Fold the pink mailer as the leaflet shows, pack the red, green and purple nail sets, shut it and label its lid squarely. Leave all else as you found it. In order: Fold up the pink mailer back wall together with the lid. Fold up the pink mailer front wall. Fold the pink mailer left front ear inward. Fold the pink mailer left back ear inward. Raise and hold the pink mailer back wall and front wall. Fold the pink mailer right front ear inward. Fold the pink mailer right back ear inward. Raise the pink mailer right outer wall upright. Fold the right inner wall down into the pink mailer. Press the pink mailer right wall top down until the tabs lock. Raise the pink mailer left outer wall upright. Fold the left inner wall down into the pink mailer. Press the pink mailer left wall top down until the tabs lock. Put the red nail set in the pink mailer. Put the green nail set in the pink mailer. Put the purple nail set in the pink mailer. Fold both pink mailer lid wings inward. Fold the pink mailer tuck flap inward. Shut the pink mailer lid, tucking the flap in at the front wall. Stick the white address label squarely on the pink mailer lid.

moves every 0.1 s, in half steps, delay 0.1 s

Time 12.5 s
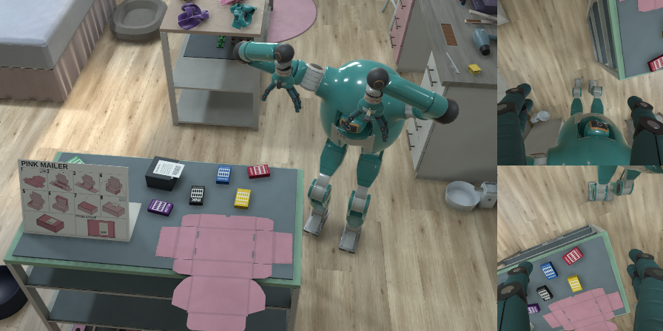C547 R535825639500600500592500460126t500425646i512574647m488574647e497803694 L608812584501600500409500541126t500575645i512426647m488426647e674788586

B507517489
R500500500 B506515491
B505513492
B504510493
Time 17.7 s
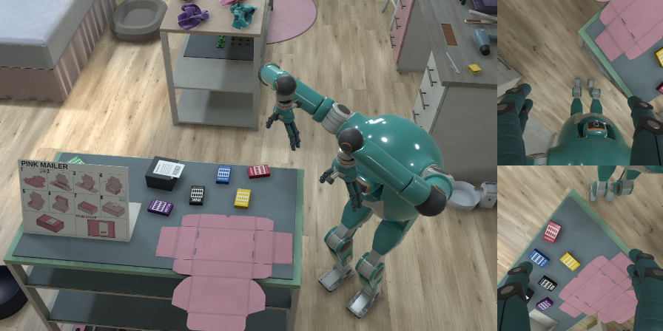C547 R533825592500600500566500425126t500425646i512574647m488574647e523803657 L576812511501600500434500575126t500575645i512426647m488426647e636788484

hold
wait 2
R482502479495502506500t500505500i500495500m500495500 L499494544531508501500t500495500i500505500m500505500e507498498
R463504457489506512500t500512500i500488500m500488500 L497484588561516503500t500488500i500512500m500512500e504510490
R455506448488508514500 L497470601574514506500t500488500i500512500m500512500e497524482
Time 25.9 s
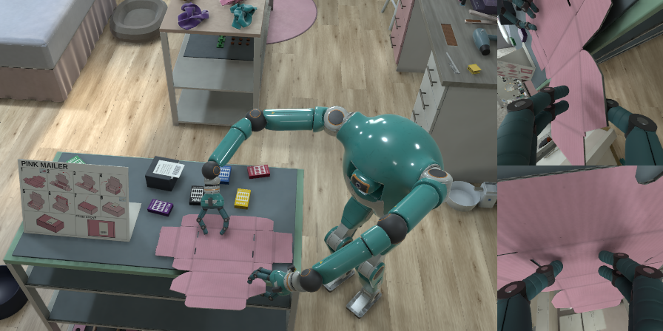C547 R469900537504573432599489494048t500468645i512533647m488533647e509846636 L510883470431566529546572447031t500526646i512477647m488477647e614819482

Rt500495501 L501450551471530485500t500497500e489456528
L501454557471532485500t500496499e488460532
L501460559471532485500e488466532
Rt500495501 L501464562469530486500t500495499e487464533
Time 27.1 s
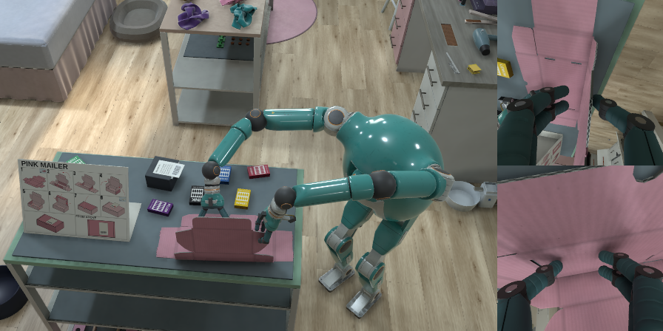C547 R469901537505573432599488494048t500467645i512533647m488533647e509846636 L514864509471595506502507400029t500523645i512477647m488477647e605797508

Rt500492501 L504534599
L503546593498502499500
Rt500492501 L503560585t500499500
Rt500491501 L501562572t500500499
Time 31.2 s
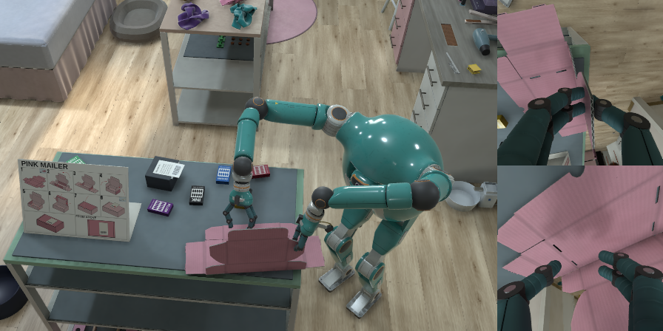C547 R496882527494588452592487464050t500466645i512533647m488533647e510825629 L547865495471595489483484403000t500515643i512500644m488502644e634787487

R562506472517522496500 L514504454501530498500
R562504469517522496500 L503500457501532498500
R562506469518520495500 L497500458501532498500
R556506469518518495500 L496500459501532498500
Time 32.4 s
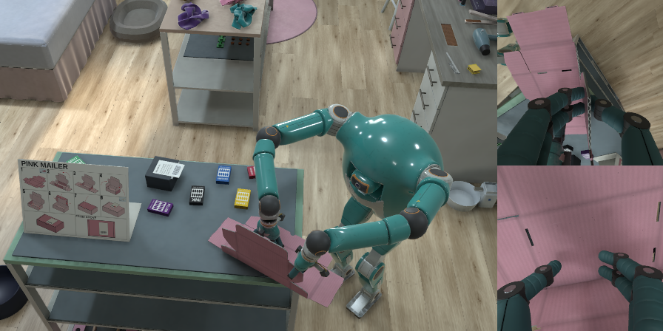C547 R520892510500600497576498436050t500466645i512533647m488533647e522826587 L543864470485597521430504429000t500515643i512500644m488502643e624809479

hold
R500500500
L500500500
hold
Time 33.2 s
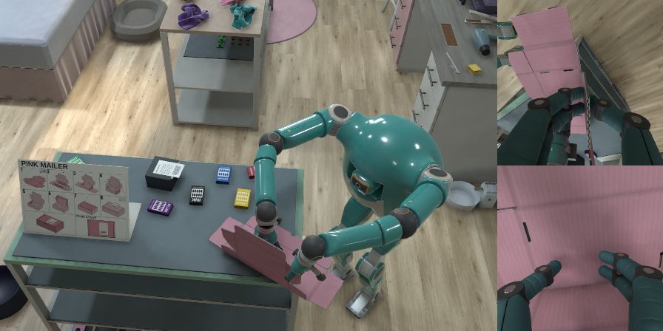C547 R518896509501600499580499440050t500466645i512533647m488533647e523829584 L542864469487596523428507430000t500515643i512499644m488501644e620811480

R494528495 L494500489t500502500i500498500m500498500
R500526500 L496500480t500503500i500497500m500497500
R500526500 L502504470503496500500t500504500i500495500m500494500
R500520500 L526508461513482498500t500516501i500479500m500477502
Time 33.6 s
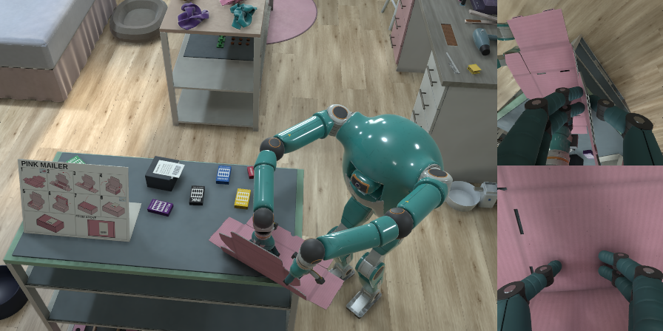C547 R516901507501600499583499444049t500466645i512533647m488533647e525833581 L541864465487596523429507430004t500519644i512496645m488499644e617813482

L550514461521466494500t500517501i500477501m500476502
Rt500500501 L559516485527456494500t500513501m500480502
L555522519529456494500t500506501m500489501
L551524545529456494500t500500501i500496501e600482455
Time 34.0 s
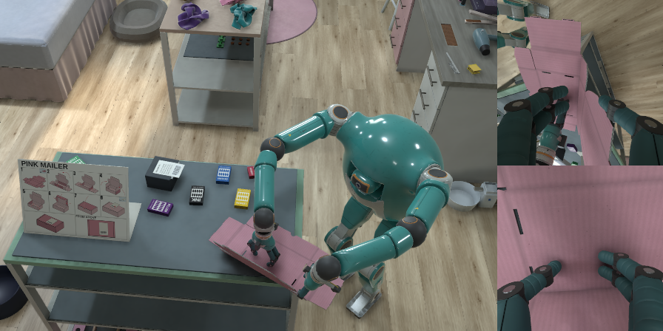C547 R516901507501600499583499444050t500466645i512532646m488532646e525833581 L551867461482592535449522417042t500535645i512475646m488476646e626815475

L551526558527456494500t500497501
Rt500500502 L553528565529456494500t500494500m500498500
Ri500501501 L553532565529458494500
Rm500501501 L551530563529458494500
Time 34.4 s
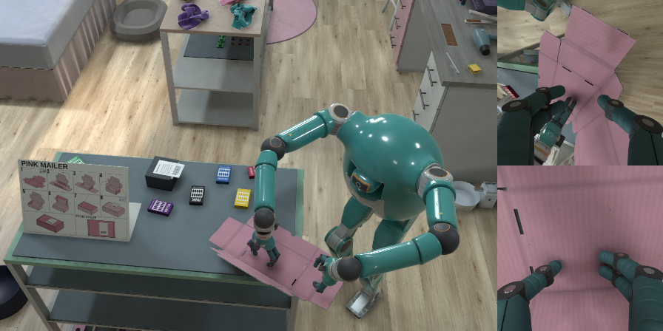C547 R516901507500600499583500444049t500466645i512533646m488533646e525833581 L563873474473585546480542411042t500531646i512472647m488473646e648812466

L550530565529456494500
Ri500501500 L553530565529456494500
L553530565529458494500
Rm500501500 L550530565529458494500
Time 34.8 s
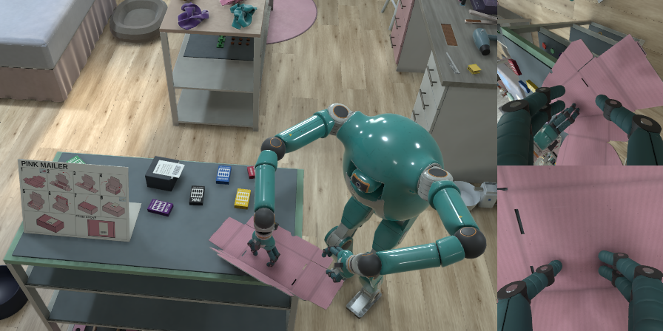C547 R516901507500600500583500444049t500466646i512533647m488533647e525833581 L574879489460576551511560421041t500530645i512472647m488472646e667813464

Rt500499500 L544530565529458494500e563500507
L531530567528458492500
L516530570528458492500
Rm500501500 L496528571528458495500
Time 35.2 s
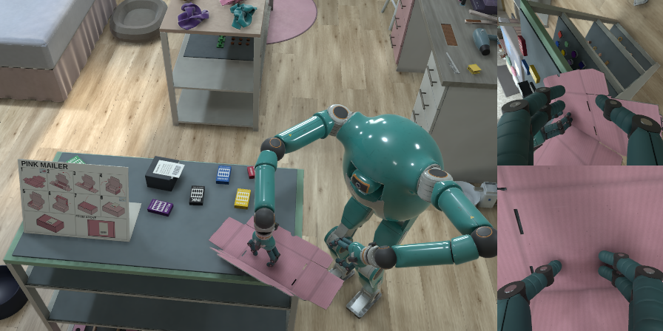C547 R516901507500600500583500444050t500466645i512533646m488533647e525833581 L583885504446567551537573443041t500530645i512472647m488472646e680813465

Rt500499501 L481530574529456494500
L471528576529456494500
L469526572527460494500
L479518543515474498500
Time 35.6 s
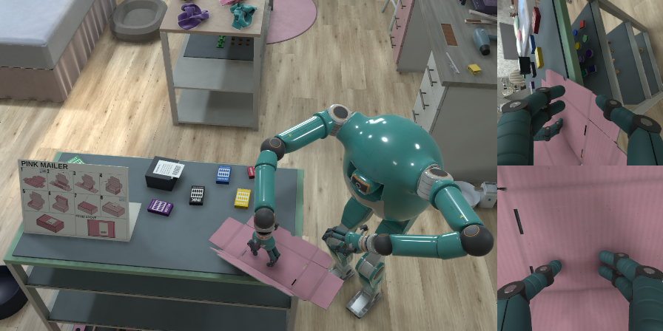C547 R516901507500600500583500444050t500466645i512533646m488533646e525833581 L579891520434560545554580474041t500530645i512472647m488472646e672811464

hold
hold
hold
hold
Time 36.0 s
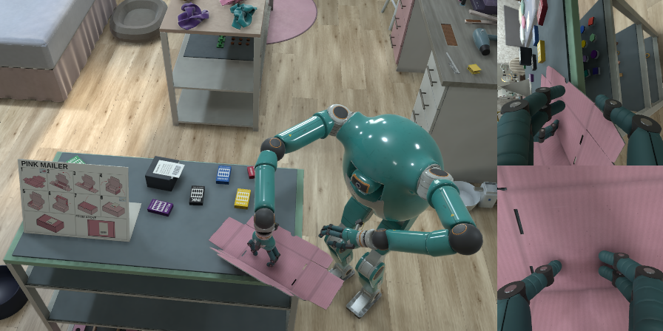C547 R516901507500600500583500444050t500466645i512533646m488533646e525833581 L577892523430558542556581482041t500530645i512472647m488472646e664810465

hold
L497502497
L495502496
hold
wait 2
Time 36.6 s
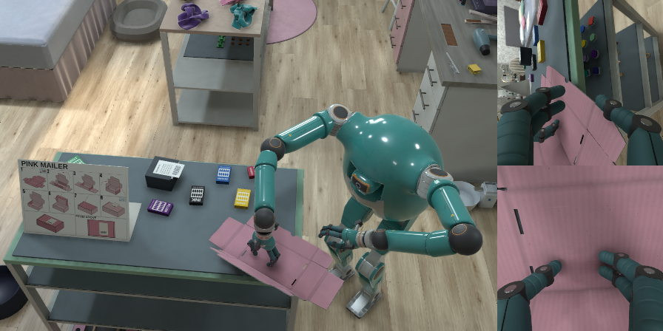C547 R516901507500600500583500444050t500466645i512533646m488533646e525833581 L577893523430558542556581482041t500530645i512472647m488472646e664810465

L483536507493488505500
Rm500501501 L465566509486480509500
Ri500501501 L443550495486482507500e410530506
L430514476490486505500e444512509
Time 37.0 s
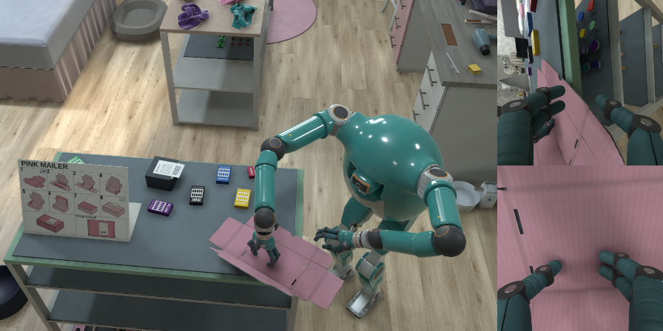C547 R516901507500600500583500444050t500466645i512533646m488533647e525833581 L572901524425558532555582482041t500530645i512472647m488472646e652813465

L449474479e477478514
L478448489
L485436484t500498500
Rm500501500 L481440476
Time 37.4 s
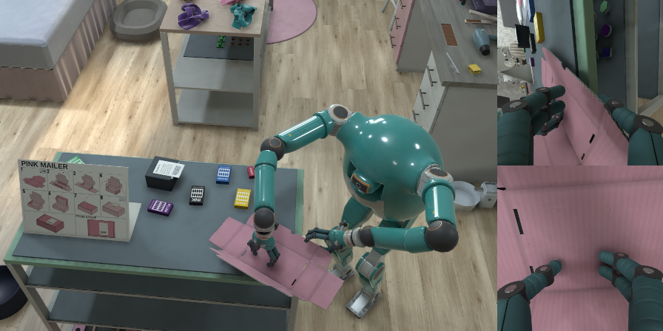C547 R516901507500600499583499444050t500466646i512533647m488533647e525833581 L563895520423557527554582482044t500533646i512472647m488472646e647810467

R499524502500500497500 L473448464t500494499
L467458455t500493499
R500524503 L461472447t500492499
Rt500497501 L459488443t500491499
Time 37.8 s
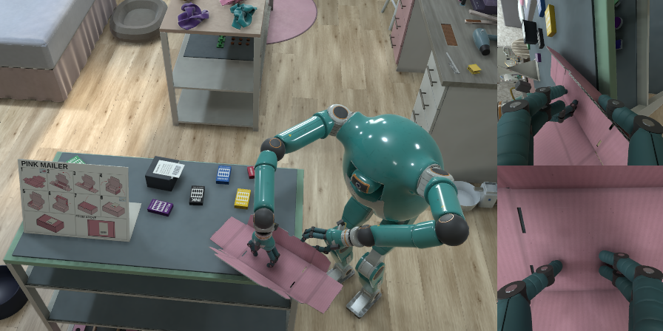C547 R516901507500600499582499443049t500467645i512534647m488534647e525833581 L558885512423557527554582482044t500533646i512472647m488472646e653803469

Rm500499500 L461508442t500491499
L464518447
L476516466t500495499
Rt500496501 L492506488
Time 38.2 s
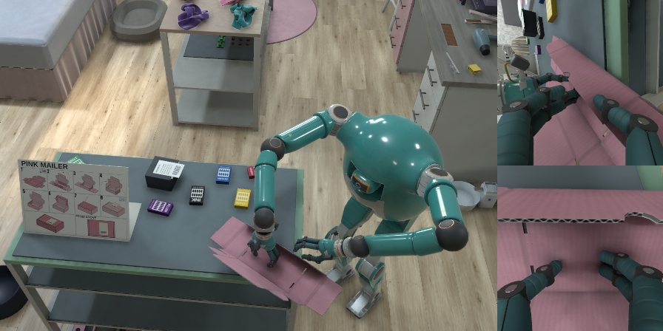C547 R516901507500600499583499444050t500467645i512533647m488533647e525833581 L551886502423557527554582482036t500525645i512472647m488472646e653808467

L516494524t500500499
L535486552497500500500t500501500
L548498558497502503500t500503500e508476509
L551512548496508507500t500503501e521506494
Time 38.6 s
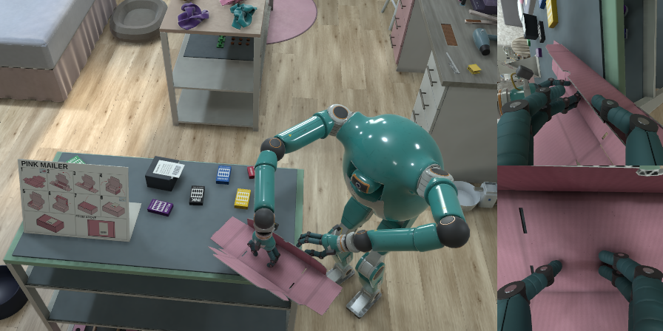C547 R516901507500600499583499444050t500466645i512533647m488533647e525833581 L556884509422557527554582481036t500525645i512472647m488472646e654805468

Ri500500499 L549518519497516513500t500503501e551544475
Rt500496501 L545518494494520519500t500503501
L540516482493520518500
Rt500496501 L537514482493518518500
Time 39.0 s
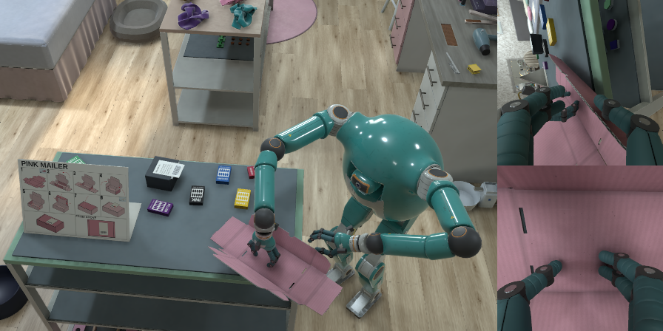C547 R516901507500600499583499444050t500466645i512533646m488533647e525833581 L566888512420549534542587472039t500528645i512472647m488472646e663812464

Rt500496501 L530512484494516516500
Ri500500501 L523510489496512510500
L518508489496510507500
Rm500501500 L514508493496510507500
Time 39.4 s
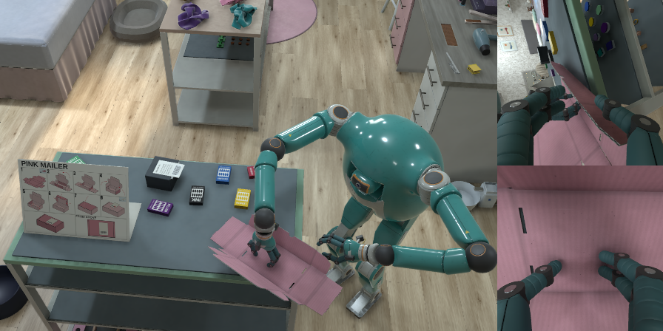C547 R516901507500600499583499444050t500466645i512533646m488533647e525833581 L573889510419543541530589465040t500529646i512472647m488472646e680828461

L515508492496508507500
L514506491498506506500
hold
Rt500496502 L498500499
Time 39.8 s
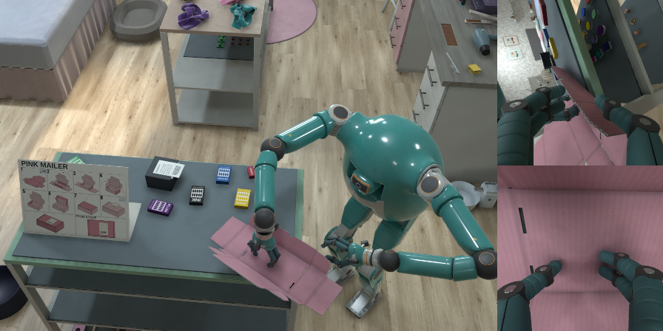C547 R516901507500600499583499444050t500466645i512533647m488533647e525833581 L576891508420540544524589461040t500529646i512472647m488472646e689840462

hold
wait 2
Rt500495501i500499500
L499502502
hold
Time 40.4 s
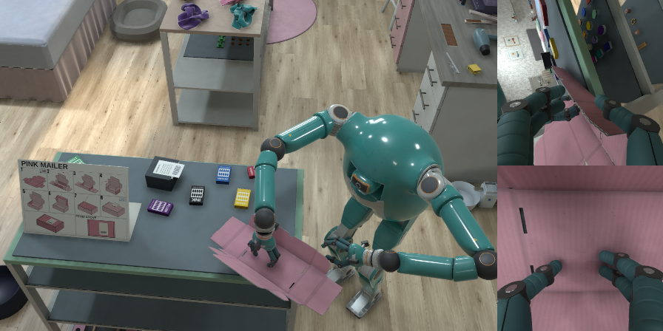C547 R516901507500600499583500444050t500466646i512533647m488533647e525833581 L576890508420540544523589462040t500529646i512472647m488472646e690840462

Rt500495501
hold
hold
R498524506 L485492468500506500500
R498526506 L473482439500514500500
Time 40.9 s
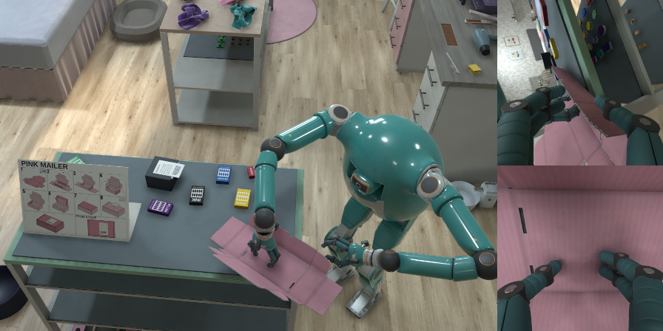C547 R516901507500600499583499444050t500466645i512533647m488533647e525833581 L576890508420540545523589461040t500529646i512472647m488472646e690840462

Ri500499500 L458476439
L439470454500504500500
L425470485
L423474515
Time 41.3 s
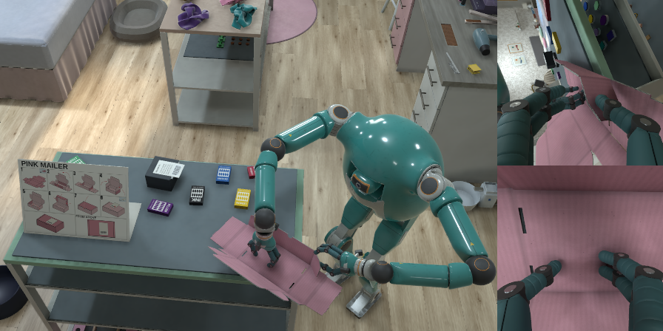C547 R516901507500600499583500444050t500466645i512533646m488533647e525833581 L566885497423540550521589460041t500530646i512472647m488472646e685847461

L431488543
Rm500499500 L443506562
L467526572
L486538573
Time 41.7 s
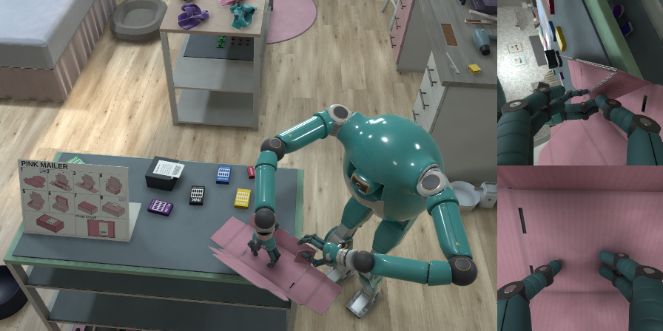C547 R516901507500600499583500444050t500466645i512533646m488533647e525833581 L552883507423540549521589460040t500529646i512472647m488472646e670845459

L498530548
Lt500499499
L497488476
L498468442
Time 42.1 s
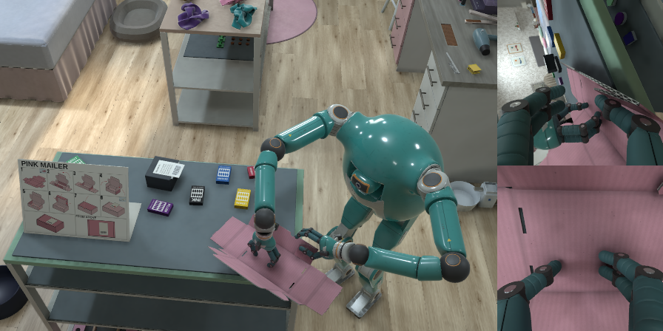C547 R516901507500600499583499444050t500466645i512533646m488533647e525833581 L552888515423540549521589460039t500528645i512472647m488472646e663840460

Rt500495502 L518468425t500501500
L542480431
L572502475t500501501
L594526529
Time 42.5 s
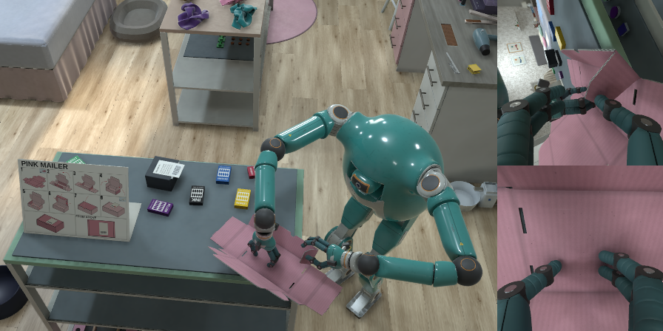C547 R516901507500600499583500444050t500466646i512533647m488533647e525833581 L558882501423540549521589460040t500529645i512472647m488472646e674845460

L577546552
Rm500501500 L537554549
L490540545
L456514541e434486487
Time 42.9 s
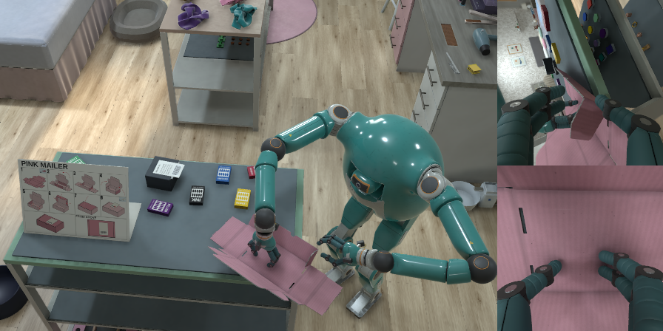C547 R516901507500600499583500444050t500466646i512533647m488533647e525833581 L572891512423540549521589460040t500529646i512472647m488472646e686844461

L451486523
Ri500500501 L463468500
Rt500495501i500499500 L473464479500500500500
L477470472
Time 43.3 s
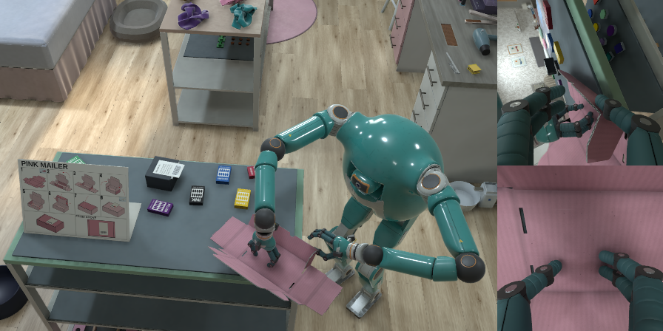C547 R516901507500600499583500444050t500466646i512533647m488533647e525833581 L563887515423540549521589460040t500529646i512472647m488472646e675841460

L488488484
Rt500496501 L504504501
L534516498
Ri500500501m500499500 L558522479
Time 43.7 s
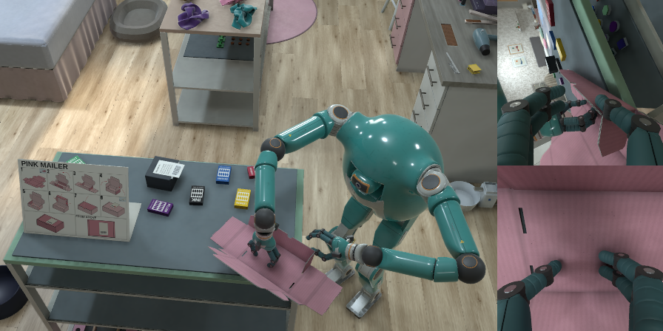C547 R516901507500600499583500444050t500466645i512533646m488534647e525833581 L563885513423540549520589460040t500529646i512472647m488472646e675842460

L550518480
hold
hold
hold
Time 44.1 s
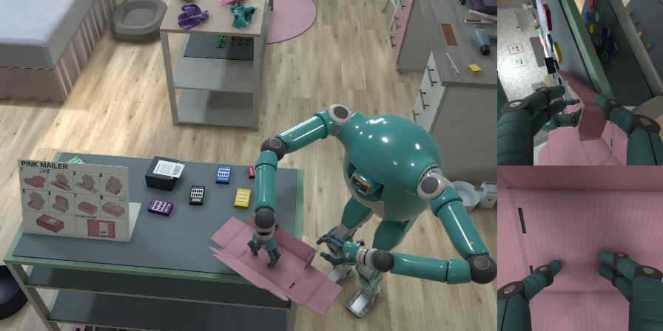C547 R516901507500600499583499444050t500466645i512533647m488533647e525833581 L571888510422540549520589460040t500529646i512472647m488472646e686845461

L489500464500496500500
L481500428502494501500
Rt500496502 L477500414502492501500
Ri500501500 L477500416502492501500
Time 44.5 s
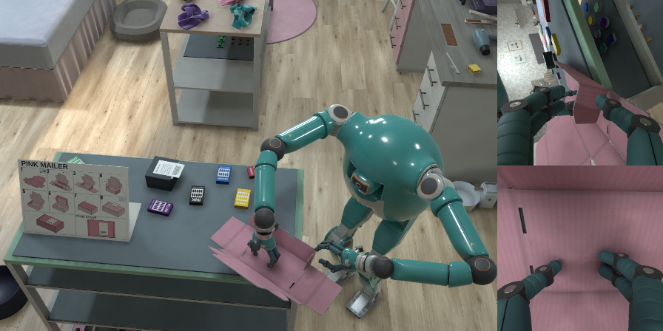C547 R516901507500600499583499444050t500466645i512533647m488533647e525833581 L569888500421539547521590461040t500529646i512472647m488472646e687847462

Ri500501500 L477500416502492501500
Rt500496501 L477500416502490501500
Rt500496501i500499500 L477500414502490501500
L477500416502492501500
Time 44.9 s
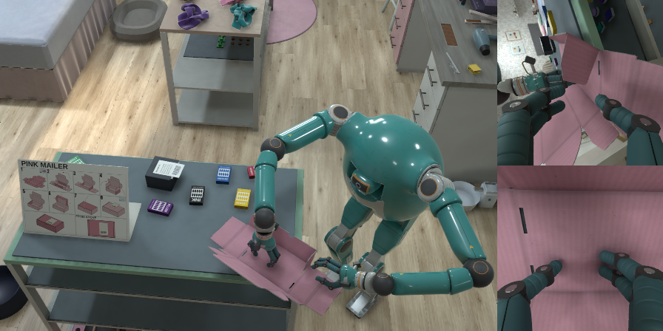C547 R516901507500600499583500444050t500467645i512534647m488533647e525833581 L564887482418538542522590463040t500529646i512472647m488472646e686852462

L471502421500494500500
L461504423500494500500
Rm500501500 L450508427
L445512436
